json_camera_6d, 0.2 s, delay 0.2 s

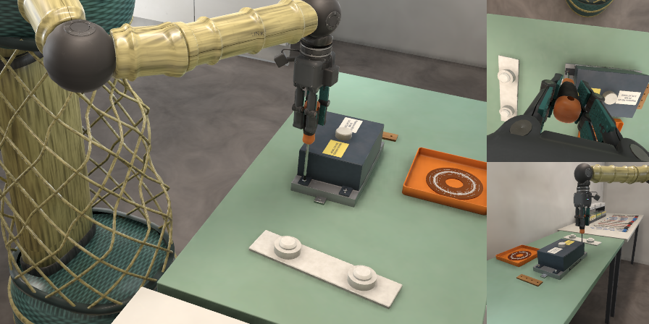R 142 -93 1425, -2 84 54, 57 -44 70, 31. Camera 1701, 3 -84 -54
{"arm": {"position": [0.142, -0.093, 1.425], "rotation": [-0.822, -0.324, 0.469, 0.570, -0.436, 0.697], "gripper": 0.031}}

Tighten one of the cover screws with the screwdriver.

{"arm": {"position": [0.141, -0.092, 1.427], "rotation": [-0.125, -0.546, 0.829, 0.992, -0.047, 0.118], "gripper": 0.021}}
